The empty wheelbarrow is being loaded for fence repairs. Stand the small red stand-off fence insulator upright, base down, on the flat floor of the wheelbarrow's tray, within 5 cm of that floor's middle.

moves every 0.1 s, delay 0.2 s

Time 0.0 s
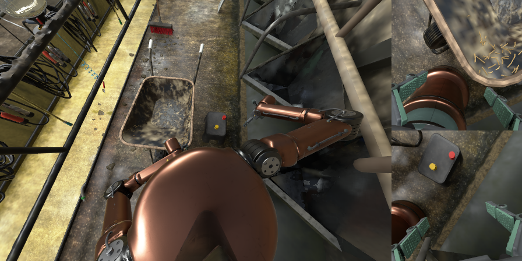C569 R616737366500600500578500562138e646613304 L472740298500600500578500562138e408679237

hold
R497499505500498500500
R493498514501496501500
R485499529502493501500
R478500542503489502494
R473503551503486503500
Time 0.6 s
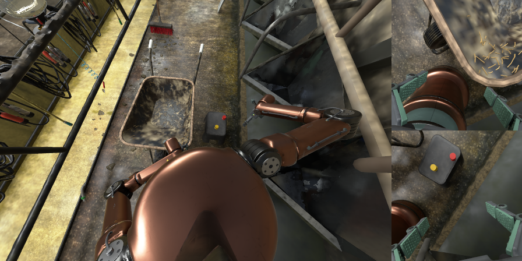C569 R615736369499600501577500564138e645613305 L472740298500600500578500562138e408679237

R471506556503485503480
R470511556503484503500
R469515555503484503477
R470520554503484504500
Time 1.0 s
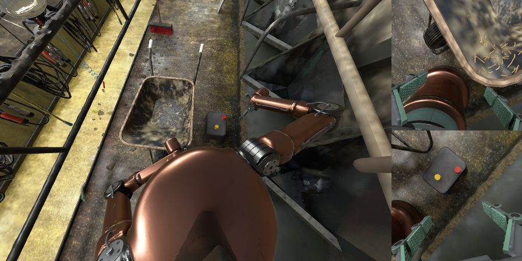C569 R606738386496600503565500576122e640619315 L473740298500600500578500562138e408679237

R470525552503485504478
R471530549503485504500
R472535546503485504485
R475539541503485504500
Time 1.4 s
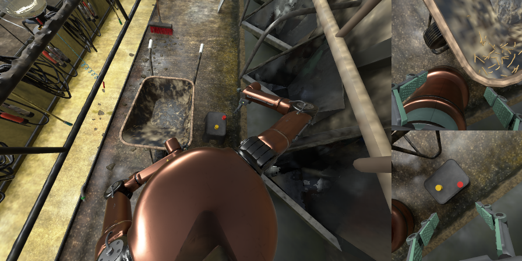C569 R596745404490599504550501587095e630634326 L472740298500600500578500562138e408679237

R479541534503486503500
R485537523503489502500
R491529513502492501500
R496519506502495501500
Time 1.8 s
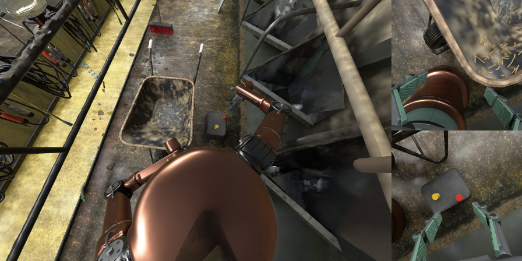C569 R588759418485599504534501594083e614650335 L472740298500600500578500562138e408679237

R499510502
hold
hold
hold
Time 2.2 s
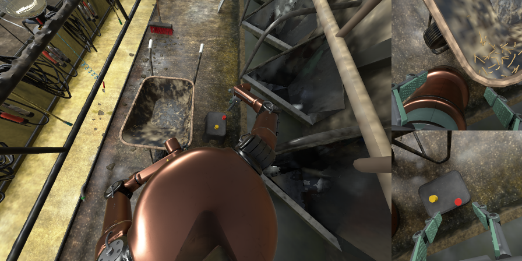C569 R586765420483598505528501596083e605657339 L473740298500600500578500562138e408679237

hold
hold
hold
R501499500
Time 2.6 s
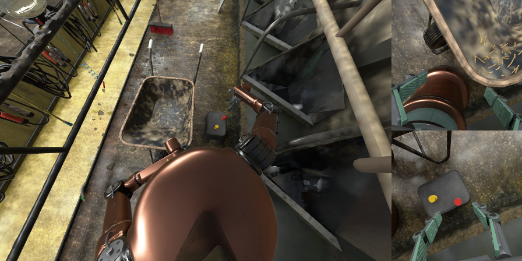C569 R586765420483598505528500596083e605657339 L473740298500600500578500562138e408679237

hold
hold
hold
hold
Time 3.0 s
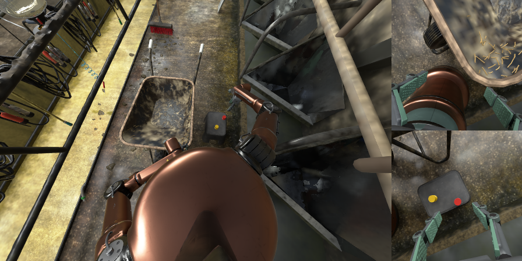C569 R587765420483598505529500596083e605657339 L473740298500600500578500562138e408679237

R500501499 L500499500
R500503499e500505499 Le499503501
R500506499e500509499 Le498506502
R500509499e500513499 Le497510503
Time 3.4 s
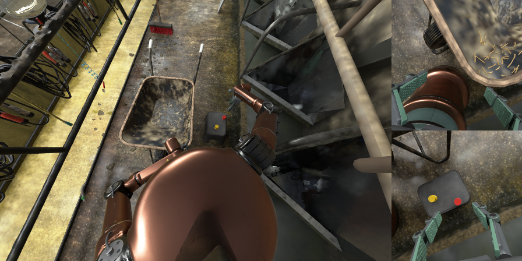C569 R587765420483598505529500596083e605657339 L473740298500600500578500562138e408679237

R500512500e500515499 L499499500e497512505
R500515500e500518500 Le496514506
R500517500e501520500 Le496517507
R500519500e502522500 Le496519509
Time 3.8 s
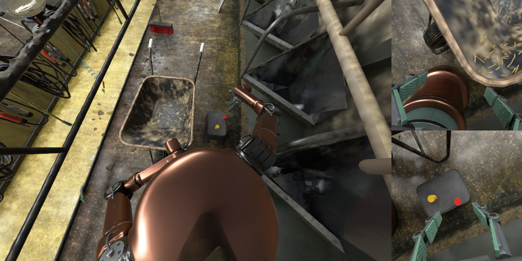C569 R588765418483598505529500596083e607657336 L474736297500600500578500562138e409678236

R500521499e502523500 Le496522510
R500523499e502525500 L500499499e497524511
R500525499500500499500e501526500 Le497525512
R500526500e501527501 Le498525513
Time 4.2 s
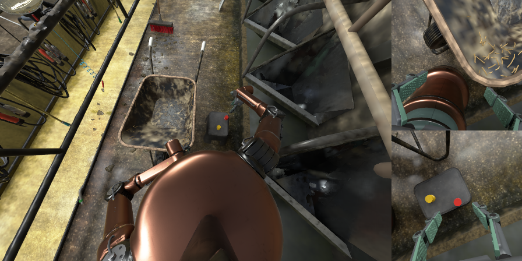C569 R591765415483598505528500596083e610657332 L477729293500600500578500562138e410677235

R500527500500500500500e500527501 Le498526514
R500527500e500527501 Le499527515
R500528499e501527501 Le498525517
R500528500500500500500e501527501 Le493519521
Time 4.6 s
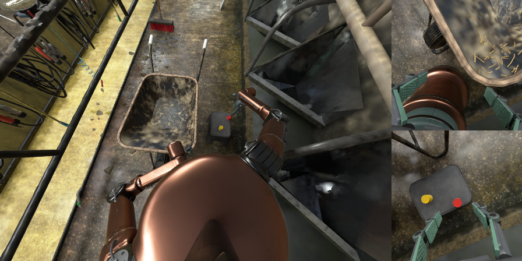C569 R595765410484599505528500596083e614658328 L481721288500600500578500562138e413678234

R500528500e501527501 Le487511527
R500527500e501527501 Le483506531
R500526500e502526501 Le483504532
R500524500e503525500 Le484504532
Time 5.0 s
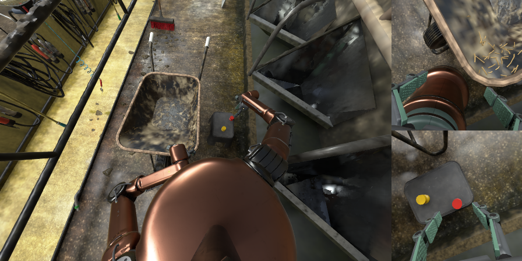C569 R600766403484599504528500596083e619656321 L486710281500600500578500562138e416674234

R500523500e504523500 Le486505531
R500521500e505522500 Le488506530
R500519500e505520500 Le491507528
R499516501e503518500 L500501499e492506524
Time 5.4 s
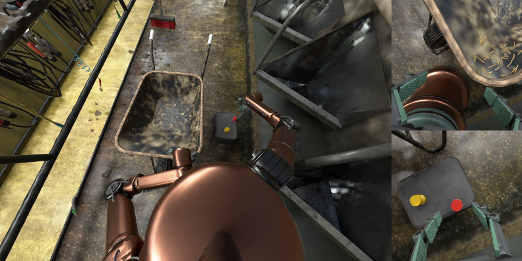C569 R606764396484599504528500596083e626655315 L491700275500600500578500562138e416665238

R500514500e502515500 Le494504520
R500512500e501512500 Le495502516
R500509500e500510500
R499507500e499508501 L500501500
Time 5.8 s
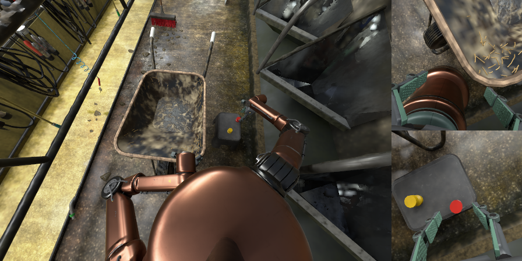C569 R610761391484599505528500596084e631653309 L496692269500600500578500562138e417659241

Re500505499
Le498499502
R500500500
hold
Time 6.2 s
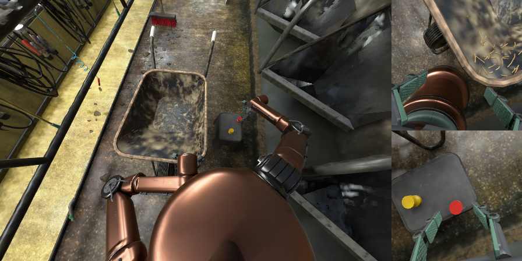C569 R611761389484599505528500596083e633653308 L497690267500600500578500562138e418658243

hold
hold
R499507500501500501500
R497515500
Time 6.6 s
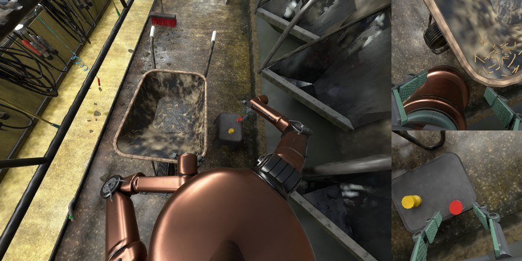C569 R611761389484599505528500596083e633653308 L497690267500600500578500562138e418657243

R496526500
R496531500
R497531499
R499527499500500499460
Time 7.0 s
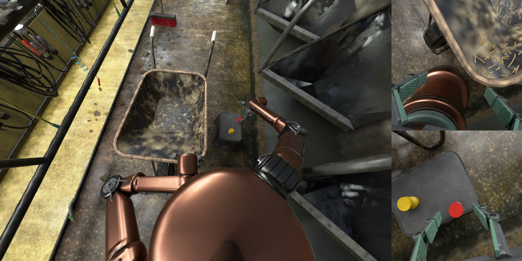C569 R610765390483598505528500596083e630656308 L497690267500600500578500562138e418657243

R499520500500500499460
R500514500500500499460
R500509500500500500460
R500503500501500500460
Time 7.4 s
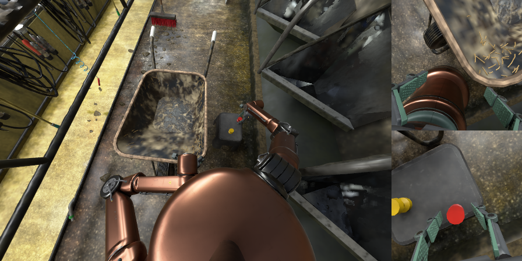C569 R610776389483598505528500596075e623662310 L497690267500600500578500562138e418657243

R500501500500500500460
R500500499500500500460
R500500500500500500460
R500500500500500500490
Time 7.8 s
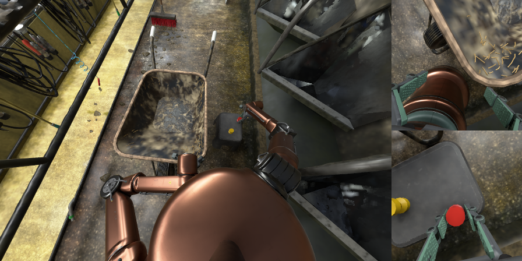C569 R610777389483598505528500596041e622663310 L497690267500600500578500562138e418657243

R500500500500500500490
R500500500500500500490
hold
hold
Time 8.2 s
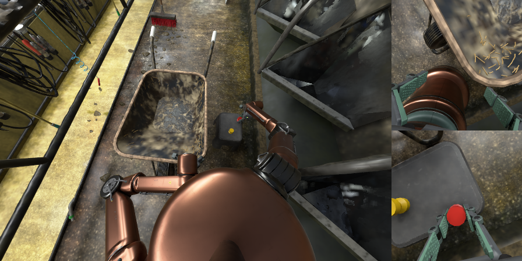C569 R610777390483598505528500596039e621663311 L497690267500600500578500562138e418657243

R500490499
R499479499
R497462500
R493449501
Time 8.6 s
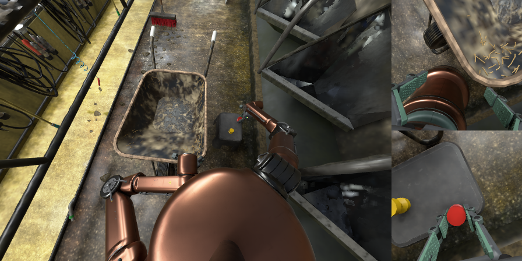C569 R610776389483598505528500596039e622663310 L497690267500600500578500562138e418657243

R489441500
R484436500
R480435499
R476436499
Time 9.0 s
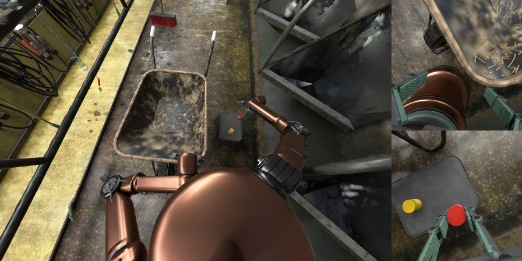C569 R607759389484598506528499596039e632655307 L497690267500600500578500562138e418657243

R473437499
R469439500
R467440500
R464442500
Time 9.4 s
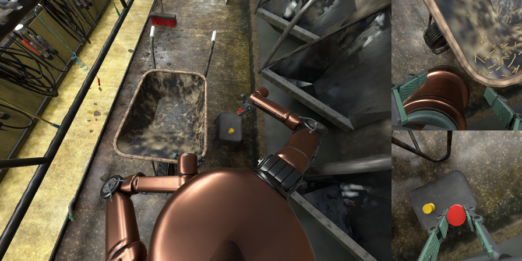C569 R599737389483598506528499596039e640643307 L497690267500600500578500562138e418657243

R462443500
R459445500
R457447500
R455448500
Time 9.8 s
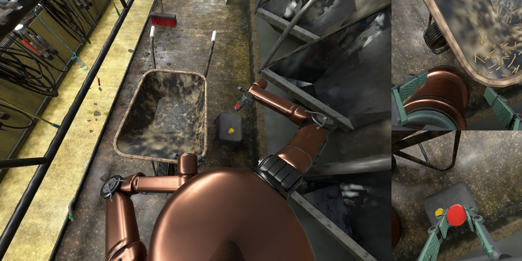C569 R589720389483598506528499596039e642633310 L497690267500600500578500562138e418657243

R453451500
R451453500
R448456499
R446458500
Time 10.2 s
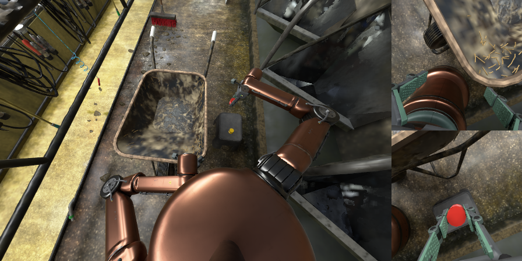C569 R571700390483598505528500596038e640626316 L497690267500600500578500562138e418657243

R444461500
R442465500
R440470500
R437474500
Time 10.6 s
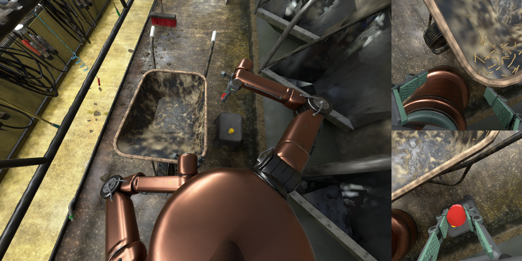C569 R555688389483598505528500596038e632622325 L497690267500600500578500562138e418657243

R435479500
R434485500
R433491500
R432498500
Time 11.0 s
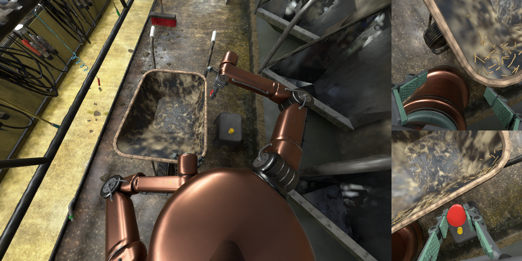C569 R532678390483599505528500596038e619624336 L497690267500600500578500562138e418657243

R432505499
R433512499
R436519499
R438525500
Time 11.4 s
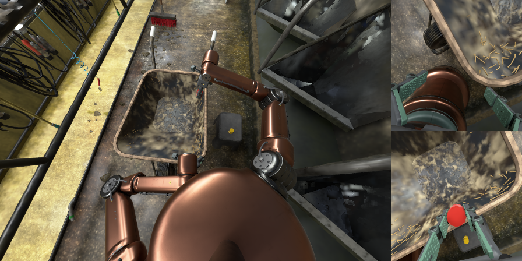C569 R509678390483599504528500596038e599631344 L497690267500600500578500562138e418657243

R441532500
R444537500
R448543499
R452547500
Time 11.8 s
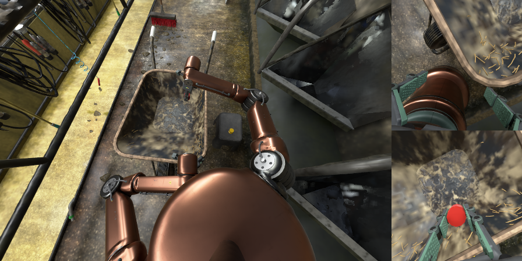C569 R488687390484599504528501596038e580638347 L497690267500600500578500562138e418657243

R456551500
R460554500
R464557500
R469560500
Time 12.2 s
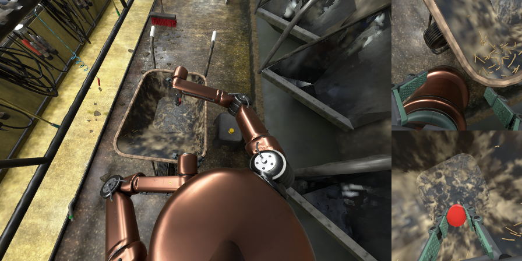C569 R471703389484599504528501596038e563645346 L497690267500600500578500562138e418657243

R476559500
R483555500
R490545500
R496533500
